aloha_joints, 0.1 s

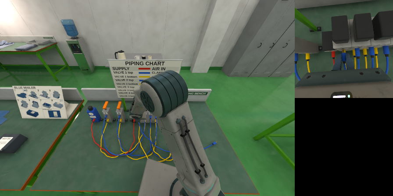R joints -55 32 -5 119 -52 14 85, 427 360 113, 40 11 -91, 26 -97 0, 13. Torso joints 598. Base. Camera 3 173 764, 70 20 -69, 27 -96 0
[-0.957, 0.552, -0.092, 2.080, -0.915, 0.252, 1.487, 0.12, 0.598, 0.000, 0.000, 0.000]

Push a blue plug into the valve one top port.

[-0.932, 0.562, -0.075, 2.060, -0.905, 0.259, 1.463, 0.00, 0.598, 0.000, 0.000, 0.000]
